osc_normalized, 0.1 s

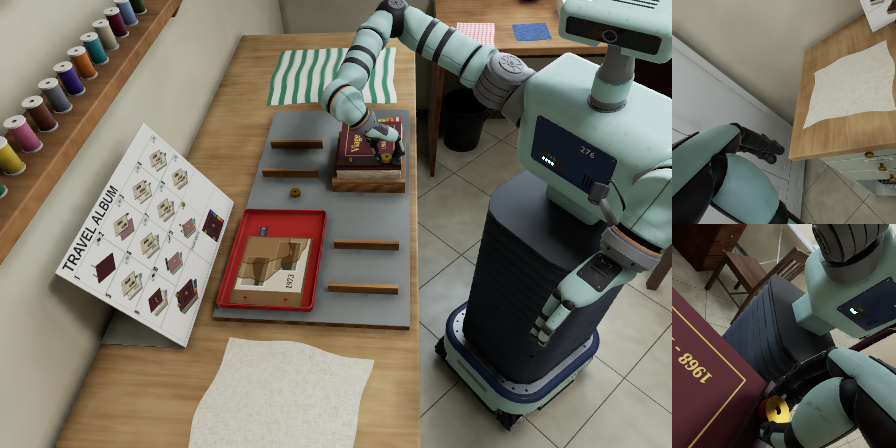R 346 -320 1014, -1 0 -100, -77 64 0, 18, tips 12 24 104, 20 55 106, 4 53 104. L 497 259 1205, 0 0 -100, -100 0 0, 81, tips 13 10 103, 18 -89 104, 3 -90 105. Base. Camera 903 391 1798, -32 -58 -75, -82 56 -8

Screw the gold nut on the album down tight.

[0.001, 0.002, -0.001, -0.004, 0.001, -0.328, 0.92, 0.000, 0.000, 0.000, 0.000, 0.000, 0.000, 0.000, 0.000, 0.000, 0.000, 0.000, 0.000, 0.000, 0.000, 0.000, -1.00, 0.000, 0.000, 0.000, 0.000, 0.000, 0.000, 0.000, 0.000, 0.000, 0.000, 0.000, 0.000]
